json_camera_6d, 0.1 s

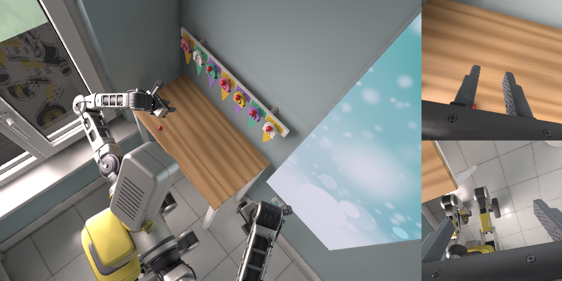R 127 276 869, -8 42 90, 54 78 -32, 110. L -176 -147 1169, 42 -2 91, 64 71 -28, 33. Base. Camera 1178, 8 -42 -90
{"right": {"position": [0.127, 0.276, 0.869], "rotation": [0.837, -0.463, 0.291, 0.541, 0.778, -0.318], "gripper": 0.110}, "left": {"position": [-0.176, -0.147, 1.169], "rotation": [0.641, -0.699, -0.316, 0.641, 0.714, -0.281], "gripper": 0.033}, "base": [0.000, 0.000, 0.000]}

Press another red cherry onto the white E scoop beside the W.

{"right": {"position": [0.127, 0.276, 0.869], "rotation": [0.837, -0.463, 0.291, 0.541, 0.778, -0.319], "gripper": 0.110}, "left": {"position": [-0.209, -0.116, 1.204], "rotation": [0.726, -0.683, -0.078, 0.641, 0.714, -0.281], "gripper": 0.033}, "base": [0.000, 0.000, 0.000]}
